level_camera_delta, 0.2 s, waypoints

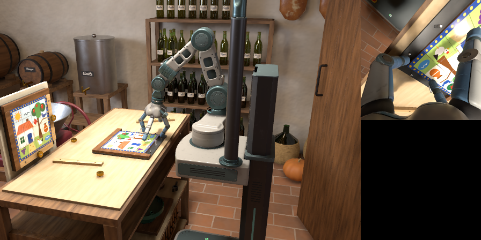R -141 639 1543, -17 98 5, -95 -18 25, 73, tips 0 -49 158, 125 0 138, 0 43 158, -124 0 138. Base. Camera 1510, 0 35 94, 100 0 0

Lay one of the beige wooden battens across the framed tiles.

R503480501499501499492t500504499i499500501m500497499r501500501 B500500500
